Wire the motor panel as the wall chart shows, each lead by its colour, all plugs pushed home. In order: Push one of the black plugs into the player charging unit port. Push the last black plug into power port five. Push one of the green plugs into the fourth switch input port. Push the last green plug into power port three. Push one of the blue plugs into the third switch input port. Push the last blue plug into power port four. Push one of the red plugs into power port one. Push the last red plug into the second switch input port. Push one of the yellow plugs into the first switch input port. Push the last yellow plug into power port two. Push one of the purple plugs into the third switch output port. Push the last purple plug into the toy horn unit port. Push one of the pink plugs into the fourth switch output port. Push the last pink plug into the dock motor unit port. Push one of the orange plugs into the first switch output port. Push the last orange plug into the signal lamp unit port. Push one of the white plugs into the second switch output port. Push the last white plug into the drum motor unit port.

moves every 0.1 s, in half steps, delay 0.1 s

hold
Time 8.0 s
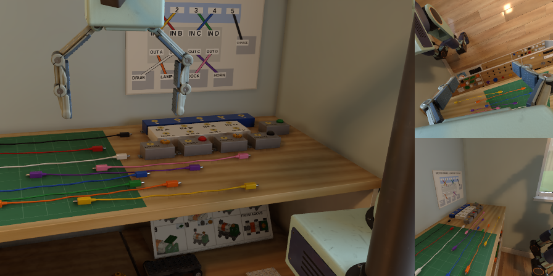C519 R470551411500600501404500473138e554457401

hold
hold
Re501500512
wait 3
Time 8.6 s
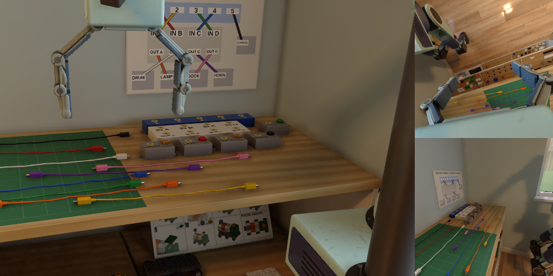C519 R470551411500600501404500473138e554457402

hold
hold
B501500500
B508502502
B521506506
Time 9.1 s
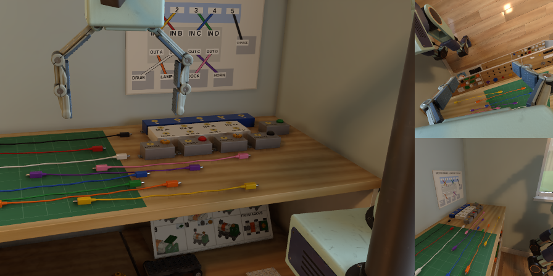C519 R469551411499600501404500473138e554457403

B534511510
B545515513
B553517515
B556517517
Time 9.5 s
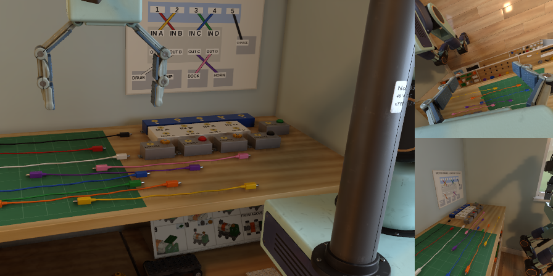C519 R457551423499600501405500469138e542457418

B557518517
B554517516
B546514513
B536511510
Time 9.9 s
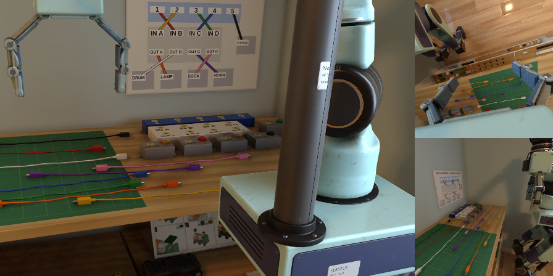C519 R442552439500600500406500465138e527457437

B524508507
B511504504
hold
hold
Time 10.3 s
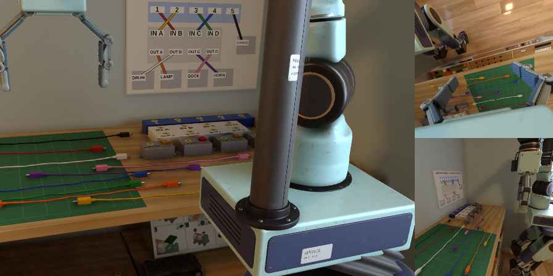C519 R438551442500600500407500464138e523457442

hold
hold
hold
hold
E500489
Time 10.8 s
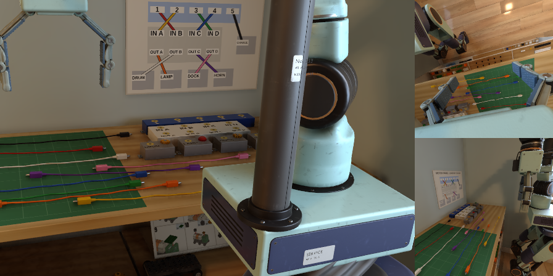C519 R438551442499600500407500464138e523457442

E500467
E484453
E442464
E398481
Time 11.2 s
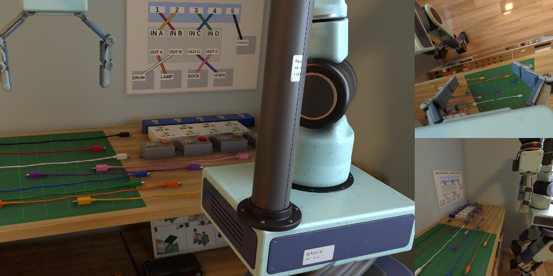C519 R438551442499600500407500464138e523457442

E365494
E348498
E379535
E429578
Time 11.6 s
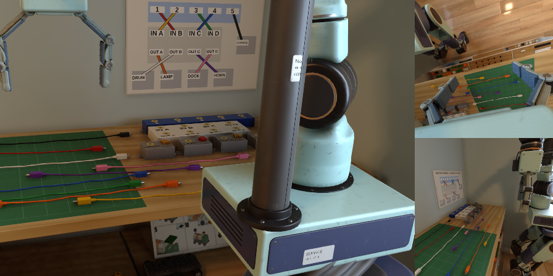C519 R438551442499600500407500464138e523457442

E471605
E491602
E497579
E499547
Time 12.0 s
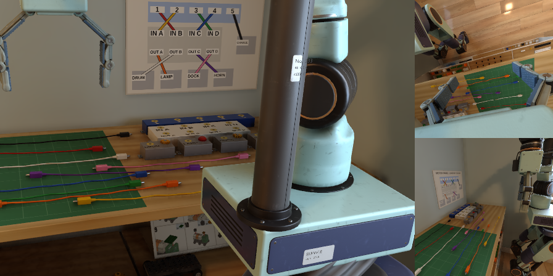C519 R438551442499600500407500464138e523457442

hold
hold
hold
hold
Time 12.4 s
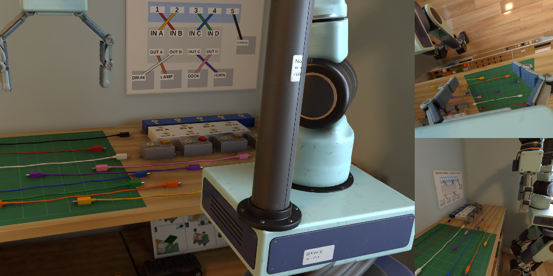C519 R438551442499600500407500464138e523457442

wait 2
R500500500500500500460
R501502502500498500460
R504506509498494499460
R506512516496490499460
R511520528495484496460
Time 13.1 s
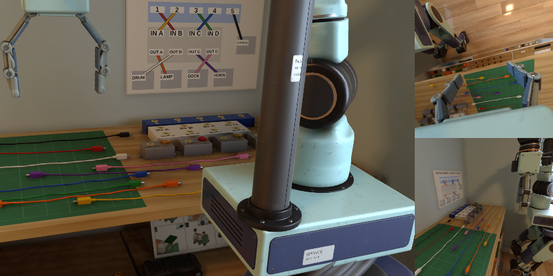C519 R438553444500600499409499460105e523457443

R516528538493478496460
R518534547489472495460
R521538552490468493470
R522542556490466493500
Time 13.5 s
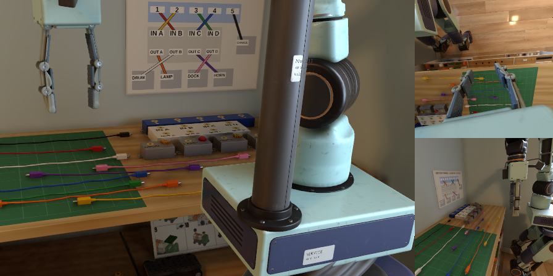C519 R443560454505600493419500442047e520458447

R524542556490466493500
R523540558490466491500
R519538559493466490500
R516536561493464490500
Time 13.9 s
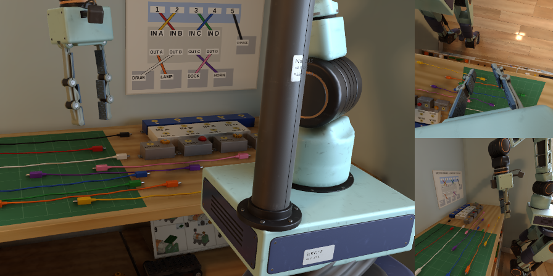C519 R447569467515598487437499423046e514461455

R512532561494464490500
R505528566495466488500
R499524570495466488500
R495520571495466488500
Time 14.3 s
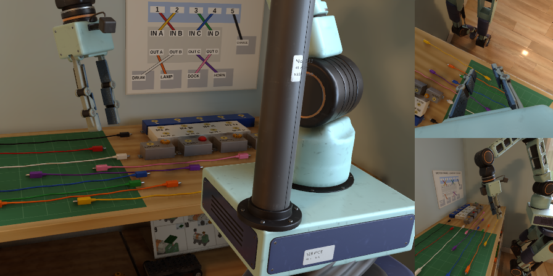C519 R449575481526596488460499408046e505468466

R493518571497466487500
R492518573497464487500
R492518573499464487500
R494516573499466487500
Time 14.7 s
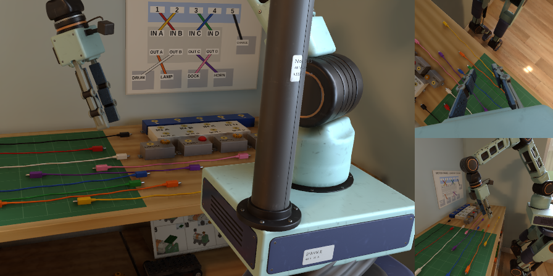C519 R447579497538592494486499401046e496478474

R493516571501466488500
R492518575501464488500
R490518572502464486500
R490518572504466487500
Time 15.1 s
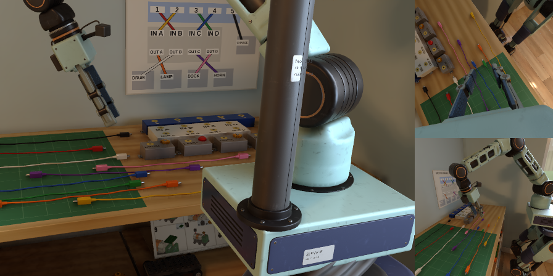C519 R446583514548588505512499401046e488488480

R490516572505466489500
R492516575505464489500
R492518575506464487500
R490518572508464488500
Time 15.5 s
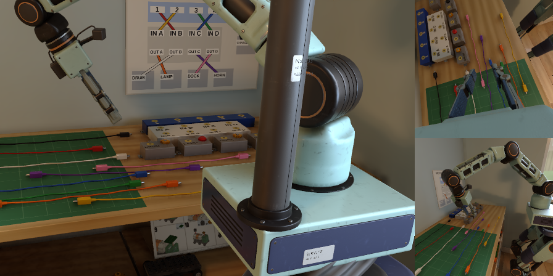C519 R444587530553582520537499407046e482497483

R490516574509464490500
R490516572509464490500
R490518574509464490500
R488518573508464492500
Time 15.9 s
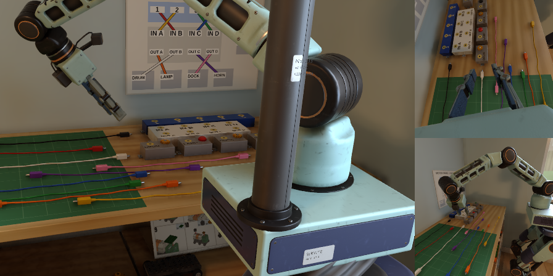C519 R442591546552576539561499421046e479503484

R490518574510466493500
R492520575510470493500
R490526574508472494500
R492532575507480498500
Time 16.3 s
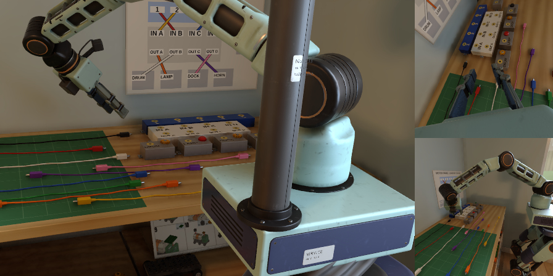C519 R440595563546570555577499437046e477508487

R494536575506486500500
R496542576
R497542570501496502500
R497540562
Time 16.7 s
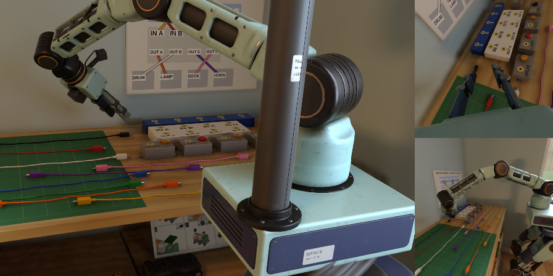C519 R439604579543568559581499441046e476521493

R496532553
R497524539
R497516524
R497508512
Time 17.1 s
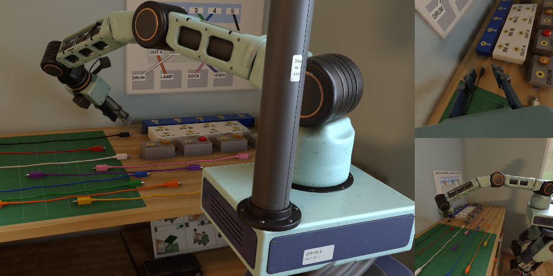C519 R439609588543568559581500442046e475533496

R498504506
hold
R500500500
hold
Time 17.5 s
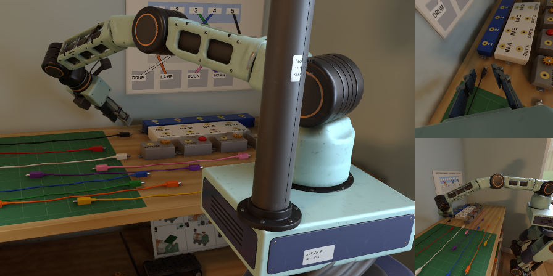C519 R439610588542568559581500442046e475533496

hold
R499502502500500500491
R501508504
R504520509
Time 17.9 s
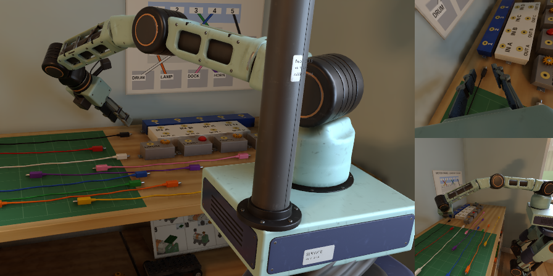C519 R439610589542568560581500442039e475534496

R506534516
R505540518501502498500
R504540516
R502534509
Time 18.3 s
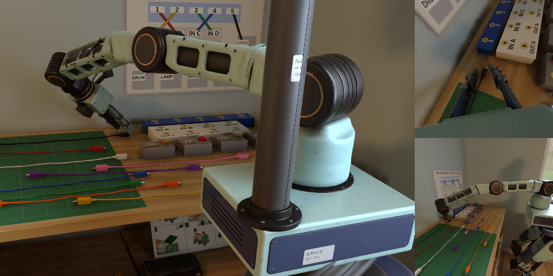C519 R440618592543568559581499441037e475548497

R501524504
R499514502
R499510502
hold
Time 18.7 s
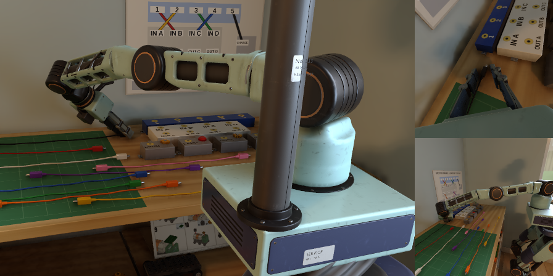C519 R440621593543568560581500441037e475553496

R500510500500500500490
R500510500500500500490
R500510500498500501490
R500510500498500501490
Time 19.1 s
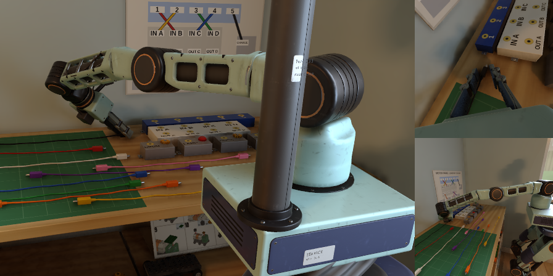C519 R440621593543567560581500441028e475553496

R500510500498500499490
R500510500498500499490
R502508499498500499481
hold
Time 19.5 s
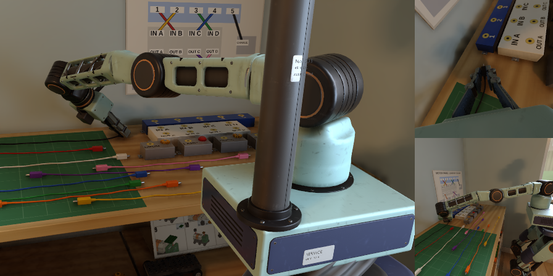C519 R440621593543568560581500441013e475555496

R502508499
hold
hold
hold
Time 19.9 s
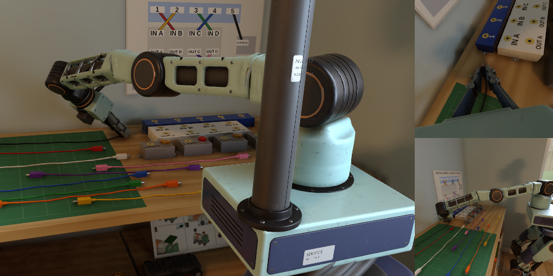C519 R440621593543568560581500441012e475555496

R502506499
R502504499
R503498497
R504488495
R506472487
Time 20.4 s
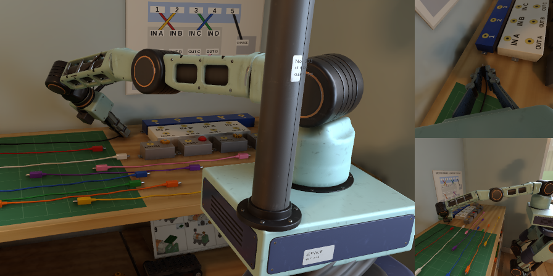C519 R440621592544568559581499441012e475550497

R510458478
R516446465e515382500
R522442452e521378491
R527440439500502500500e521384483
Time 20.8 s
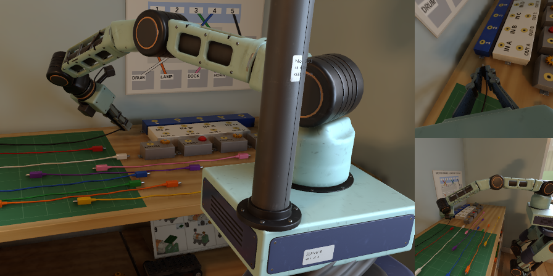C519 R442611587543568560581500442012e478524496

R531440432
R531436432498506499500
R530434431496512499500
R530430431496520499500
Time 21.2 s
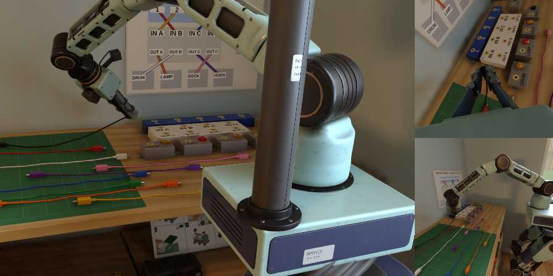C519 R449597572543568559580501440012e483502490

R531426434496526499500
R530424436496530501500
R531424434496534501500
R530428429496538501500
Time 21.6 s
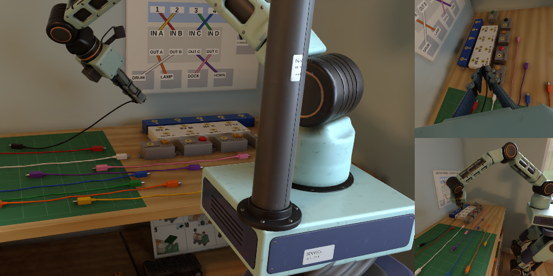C519 R456580558553570549567501426012e488490484

R531438428496538501500
R534454422495538503500
R539468413495540505500
R540480407495540505500
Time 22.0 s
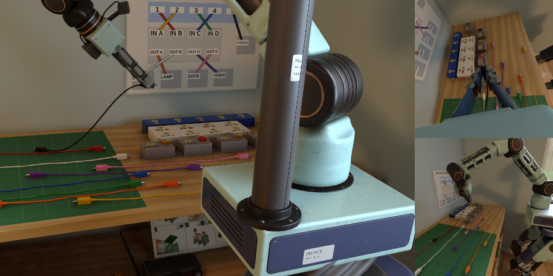C519 R463568541562572531545501410012e492483479

R543492404496538505500
R547498407496538505500
R553500415496540507500
R560500434496540507500
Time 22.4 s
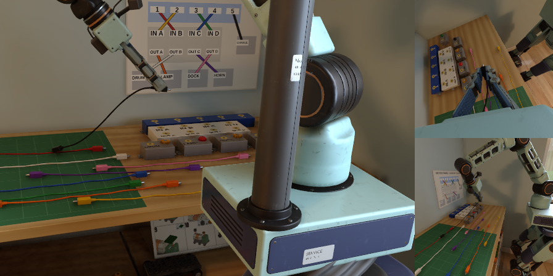C519 R474566521564576513518501402012e500474473

R569500455495538509500
R580500481497536510500
R591500501499536510500
R598502513501538513500
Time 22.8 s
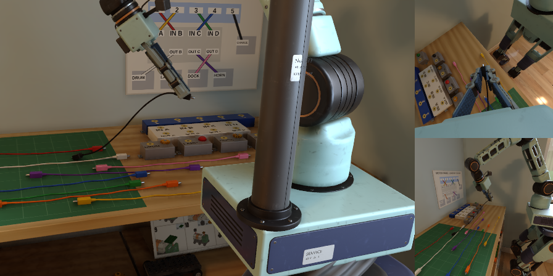C519 R490566513560580495490501400012e512467471

R600500520501536513500
R602500522503534511500
R601500524505534512500
R601500524507534512500
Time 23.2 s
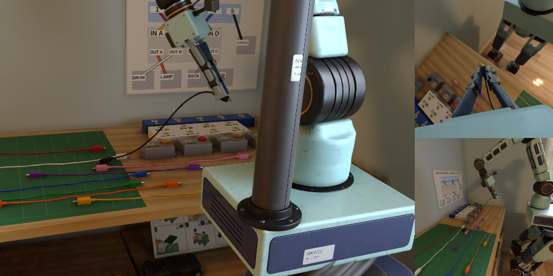C519 R513567518548586481463500407012e525462468

R601500526507532512500
R601500524509532513500
R603500527511532513500
R603500525513530514500
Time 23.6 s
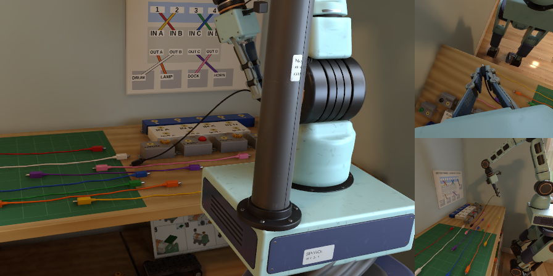C519 R536567523533591476441500419012e534459466

R601498524515530514500
R603498525517530515500
R600500528517530513500
R591502532520528512500
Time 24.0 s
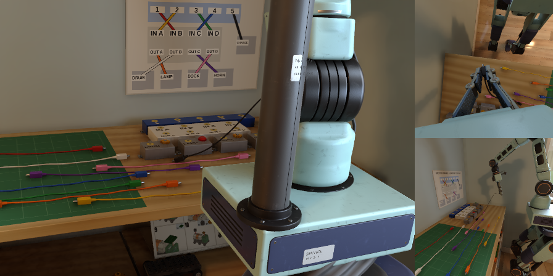C519 R559567528516597480424499435012e542459464

R581506537522526512500
R561510548522526512500
R540514563523524513500
R514522577526524511500
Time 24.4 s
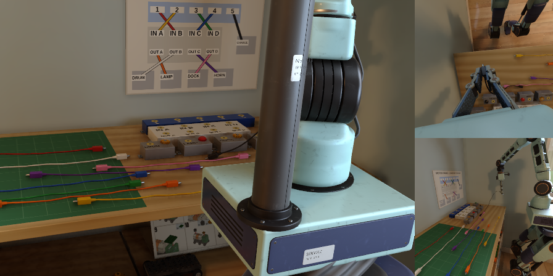C519 R575568538503600493412499452012e547460469

R492526587528522510500
R478530595528520510500
R470532600530520511500
R468532601533518509500
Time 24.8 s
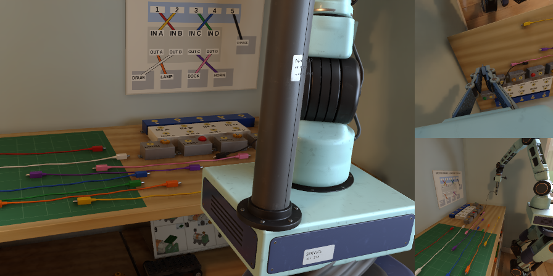C519 R573574558495599513405500468012e549464477

R468530601535516508500
R468530601535516508500
R466532600535514508500
R466532599535512508500
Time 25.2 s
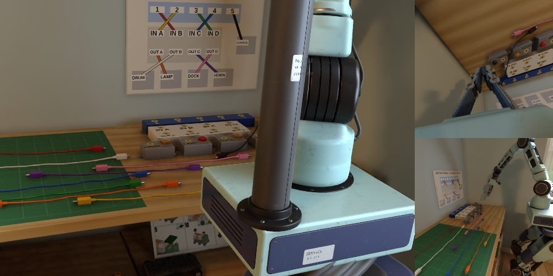C519 R567581580493592538402500480012e550468485

R467534597536510506500
R468540591534508505500
R472544579528506504500
R474550563522504504500
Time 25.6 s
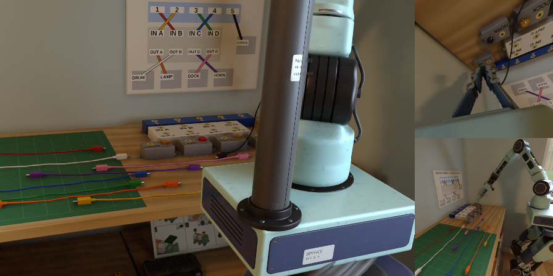C519 R561590600493580559401501487012e560477494

R475554551516502502500
R477550544
R479546540504500501500
R482534536
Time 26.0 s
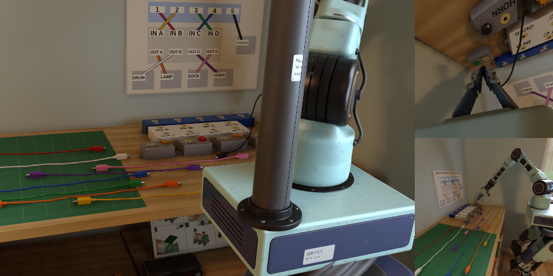C519 R557601611493575566401500489012e568489503

R485522531
R490512522
R491506516
R497502510
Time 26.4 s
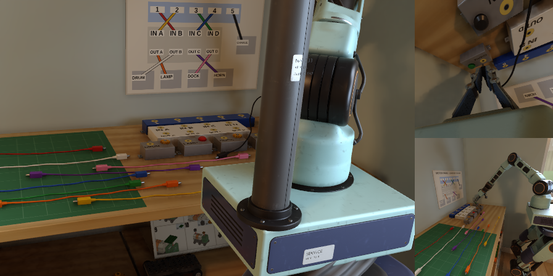C519 R555606617493574567401500490012e566493508

hold
hold
hold
hold
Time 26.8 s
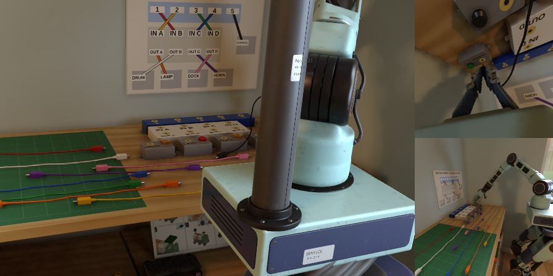C519 R555606618493574567401500490012e565493508

R498504499
R496508499
R498510499
R499512498
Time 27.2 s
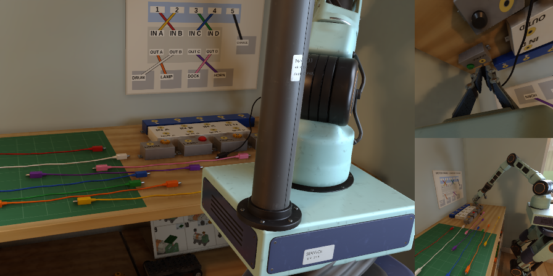C519 R554607618493574567401500490012e566494508

R499512498502500501500
R500512500
R502512501
R499510502
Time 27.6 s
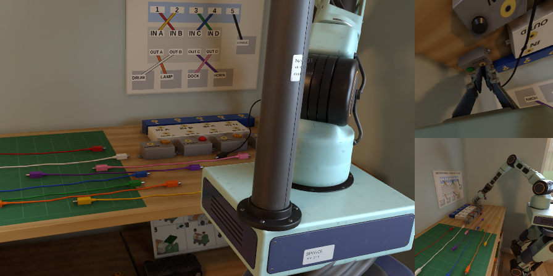C519 R554609618493574567401500490012e569496509

R500514500
R500518500
R499524502
R499528502
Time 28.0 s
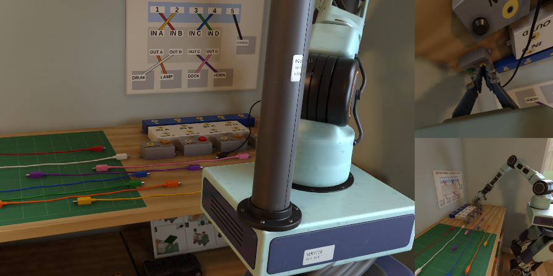C519 R554611618493573568401501490012e571498509

R499528502
R499524502
R500522500
hold
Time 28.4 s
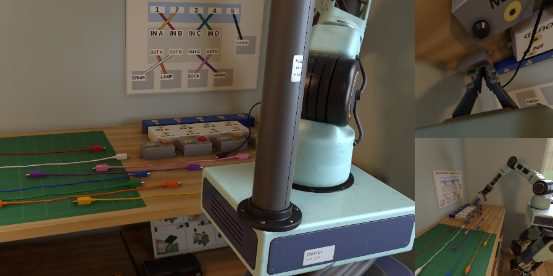C519 R554612618493573568401501490012e572499510

hold
R500514500
R498506499
R498500499
R498498499
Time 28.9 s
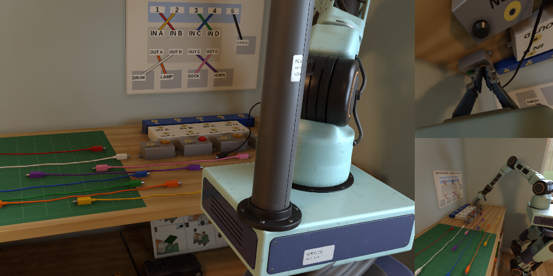C519 R554612618493573568401500490012e570498509

hold
R500496500
hold
hold
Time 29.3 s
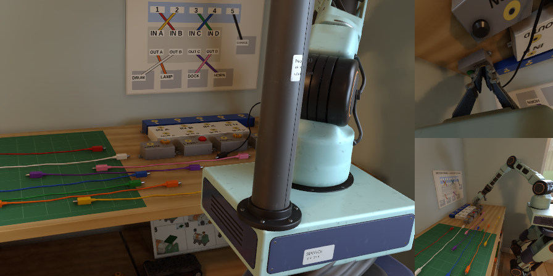C519 R554612618493574567401500490012e569498510

R498498499500500500512
hold
hold
hold
